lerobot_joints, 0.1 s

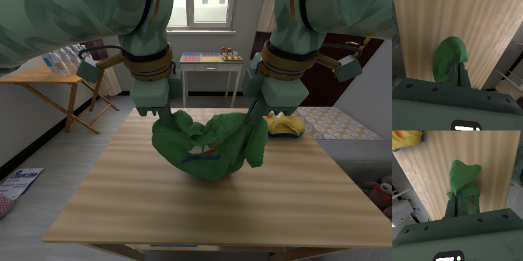R joints 136 37 -87 116 145 -117 29, 481 -129 242, 26 0 -97, -97 -1 -26, 3. L joints 129 25 -78 110 144 -126 42, 484 68 242, 28 0 -96, 96 1 28, 4. Torso joints 163. Base. Head 0 41. Camera 235 0 421, 75 0 -66, 0 -100 0
{"right_j1.pos": 136.3, "right_j2.pos": 37.0, "right_j3.pos": -86.5, "right_j4.pos": 115.7, "right_j5.pos": 144.5, "right_j6.pos": -117.4, "right_j7.pos": 28.6, "right_grip.pos": 3, "left_j1.pos": 128.8, "left_j2.pos": 25.0, "left_j3.pos": -78.1, "left_j4.pos": 110.4, "left_j5.pos": 144.2, "left_j6.pos": -126.5, "left_j7.pos": 42.1, "left_grip.pos": 3, "t1.pos": 162.9, "forward.pos": 0.0, "left.pos": 0.0, "turn_left.pos": 0.0, "pan.pos": 0.0, "tilt.pos": 41.3}

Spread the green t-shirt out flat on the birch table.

{"right_j1.pos": 139.8, "right_j2.pos": 37.2, "right_j3.pos": -85.7, "right_j4.pos": 115.0, "right_j5.pos": 144.7, "right_j6.pos": -118.7, "right_j7.pos": 28.8, "right_grip.pos": 0, "left_j1.pos": 132.5, "left_j2.pos": 26.3, "left_j3.pos": -77.5, "left_j4.pos": 110.0, "left_j5.pos": 145.1, "left_j6.pos": -127.7, "left_j7.pos": 41.3, "left_grip.pos": 0, "t1.pos": 162.9, "forward.pos": 0.0, "left.pos": -0.1, "turn_left.pos": 0.0, "pan.pos": 0.0, "tilt.pos": 41.3}
